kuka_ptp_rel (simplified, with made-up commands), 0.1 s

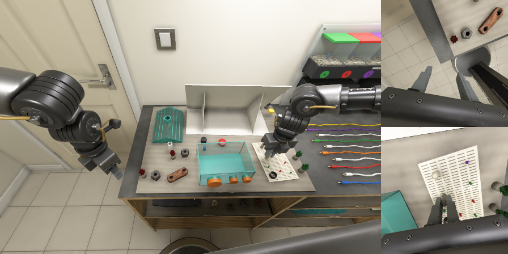R joints 96 56 -121 112 -64 -6 -32, 436 -400 875, 0 0 -100, -8 -100 0, 11. L joints 109 29 -112 133 -70 3 -33, 397 198 993, 1 0 -100, -71 -71 0, 56. Torso joints 771. Base. Head -9 49. Camera 128 -12 1464, 65 -10 -75, -15 -99 0

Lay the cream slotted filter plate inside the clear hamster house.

R: PTP_REL {A1 2.17, A2 0.43, A3 0.82, A4 1.35, A5 -2.18, A6 1.52, A7 1.30}
R: GRIP(0.0)
L: PTP_REL {A1 -1.72, A2 -1.60, A3 0.40, A4 -1.33, A5 0.86, A6 -1.92, A7 -2.73}
